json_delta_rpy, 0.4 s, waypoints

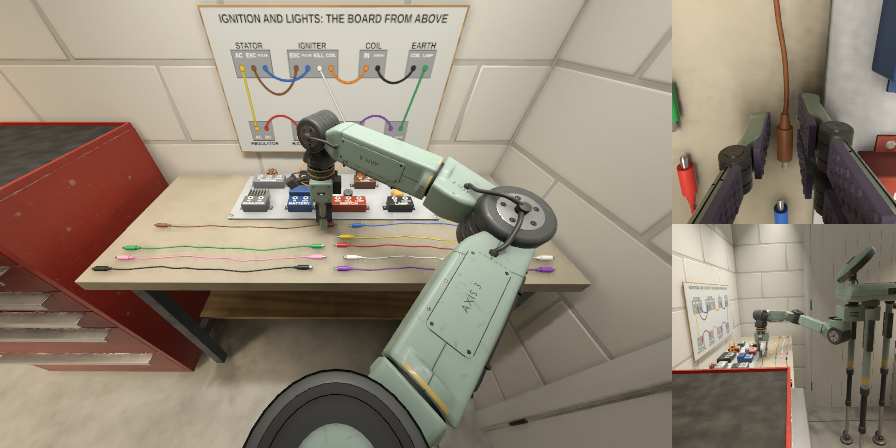R 702 34 23, -1 0 -100, 100 0 -1, 19. Base. Head 0 43. Camera 239 0 442, 73 0 -68, 0 -100 0

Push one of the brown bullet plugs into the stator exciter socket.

{"arm": {"position": {"x": 0.3, "y": 0.1, "z": -4.6}, "rotation": {"roll": 0.1, "pitch": -0.1, "yaw": -0.1}, "grip": 0.00}, "base": {"forward": 0.1, "left": 0.0, "turn_left": 0.0}}
